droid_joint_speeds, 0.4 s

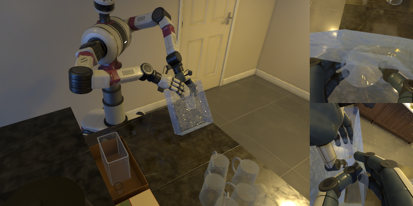R joints 106 72 67 127 40 37 -72, 576 -245 241, 78 32 -53, 61 -55 57, 0, tips 0 -7 145, 23 -3 145, 0 8 150, -23 -1 145. L joints 116 -11 47 77 86 22 -29, 617 -185 171, 49 -44 -75, -67 -74 -1, 57, tips 0 39 145, 23 -29 147, 0 -35 147, -23 -29 146. Torso joints 263. Camera 696 -1258 873, -21 79 -58, 97 25 0

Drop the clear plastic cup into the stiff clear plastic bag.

[0.00, 0.00, 0.00, 0.00, 0.00, 0.00, 0.00, 1.00, 0.000, 0.000, 0.000, 0.000, 0.000, 0.000, 0.000, 0.000, 0.000, 0.000, 0.000, 0.000, -0.08, -0.03, -0.01, -0.10, 0.02, 0.00, -0.06, 0.67, 0.000, 0.000, 0.000, 0.000, 0.000, 0.000, 0.000, 0.000, 0.000, 0.000, 0.000, 0.000, 0.000]
